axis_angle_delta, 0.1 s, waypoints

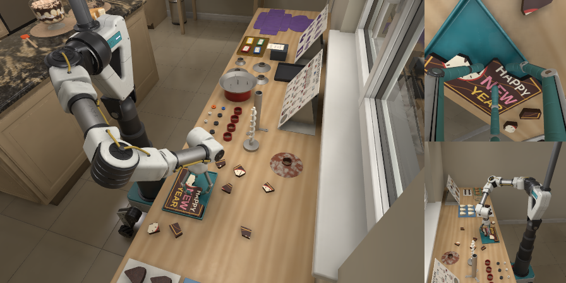R 391 -183 30, -11 -10 -99, 34 -94 6, 49, tips 0 -32 199, 26 15 199, -27 15 200. Base. Camera 704 -762 1002, -25 65 -72, 95 31 -5

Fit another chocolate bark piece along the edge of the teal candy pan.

position: 3.2 10.3 1.6; rotation: 0.63 -0.72 -0.29 8.5; gripper: 5.8; thumb: 0.0 -0.4 0.0; index: 0.5 0.3 0.0; middle: -0.4 0.3 0.0
base: 0.0 0.0 0.0
